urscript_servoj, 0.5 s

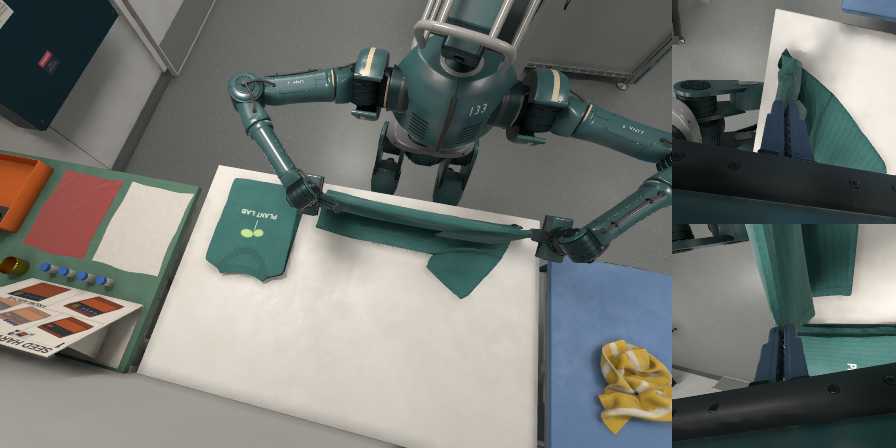R joints 114 67 -121 116 -68 97 -45, 306 -313 988, -44 0 -90, 90 0 -44, 4. L joints 114 70 -121 117 112 -98 -46, 298 321 988, -44 0 -90, 90 0 -44, 3. Torso joints 416. Base. Camera 706 -107 1886, -33 -14 -93, -23 97 -6
servoj([1.9847, 1.1779, -2.1148, 2.0255, -1.1806, 1.6843, -0.7860]) # right
rq_move(247) # right
servoj([1.9835, 1.2196, -2.1096, 2.0402, 1.9495, -1.7061, -0.8033]) # left
rq_move(248) # left
set_torso([0.416])
set_base([0.000, 0.000, 0.0000])

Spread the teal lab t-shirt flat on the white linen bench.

servoj([1.8890, 1.0550, -2.1371, 1.8495, -1.1899, 1.6053, -0.8757]) # right
rq_move(252) # right
servoj([1.8707, 1.0952, -2.1134, 1.8609, 1.9376, -1.6314, -0.8913]) # left
rq_move(253) # left
